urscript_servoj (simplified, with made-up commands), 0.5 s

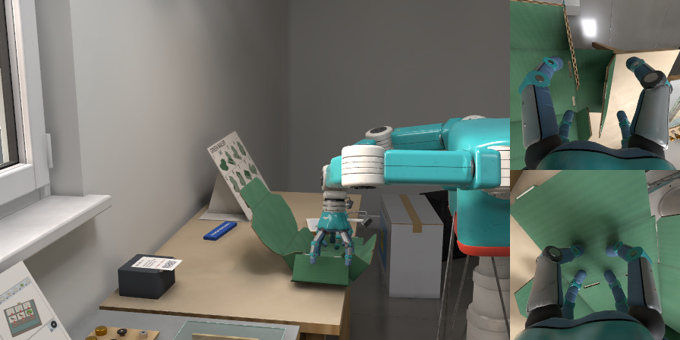R joints 75 43 -80 96 80 -78 -40, 463 -152 765, 0 0 -100, -31 95 0, 46, tips 0 -29 123, 29 0 123, 0 29 123, -29 0 123. L joints 91 40 -91 100 89 -85 34, 438 155 823, 0 24 -97, -71 68 17, 111, tips 0 62 123, 63 0 123, 0 -62 124, -63 0 123. Torso joints 368. Base. Camera 280 1746 1410, 22 -95 -21, -98 -22 -1
right: servoj([1.3023, 0.7435, -1.3891, 1.6685, 1.3966, -1.3558, -0.6938])
right: rq_move(163)
right: set_thumb([0.000, -0.029, 0.123])
right: set_index([0.029, 0.000, 0.123])
right: set_middle([0.000, 0.029, 0.123])
right: set_ring([-0.029, 0.000, 0.123])
left: servoj([1.5893, 0.6973, -1.5892, 1.7512, 1.5483, -1.4901, 0.5872])
left: rq_move(31)
left: set_thumb([0.000, 0.062, 0.123])
left: set_index([0.063, 0.000, 0.123])
left: set_middle([0.000, -0.062, 0.124])
left: set_ring([-0.063, 0.000, 0.123])
set_torso([0.368])
set_base([0.000, 0.000, 0.0000])

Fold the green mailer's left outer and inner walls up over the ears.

right: servoj([1.2944, 0.7384, -1.3941, 1.6589, 1.3942, -1.3483, -0.6990])
right: rq_move(161)
right: set_thumb([0.000, -0.030, 0.124])
right: set_index([0.032, 0.000, 0.124])
right: set_middle([0.000, 0.030, 0.123])
right: set_ring([-0.034, 0.000, 0.124])
left: servoj([1.7134, 0.7416, -1.5344, 1.7627, 1.6823, -1.5749, 0.5593])
left: rq_move(30)
left: set_middle([0.000, -0.063, 0.123])
left: set_ring([-0.062, 0.000, 0.123])
set_torso([0.366])
set_base([0.000, 0.000, -0.0002])
